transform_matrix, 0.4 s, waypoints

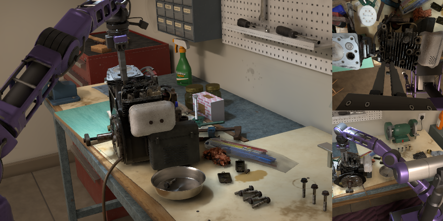R 519 450 263, 4 5 -100, -18 -98 -6, 12. Camera 34 -1009 663, 37 87 -32, 91 -41 -7
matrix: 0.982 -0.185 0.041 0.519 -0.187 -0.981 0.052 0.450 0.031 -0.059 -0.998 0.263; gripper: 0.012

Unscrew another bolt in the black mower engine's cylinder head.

matrix: 0.980 0.193 0.042 0.518 0.191 -0.980 0.055 0.450 0.052 -0.045 -0.998 0.263; gripper: 0.000
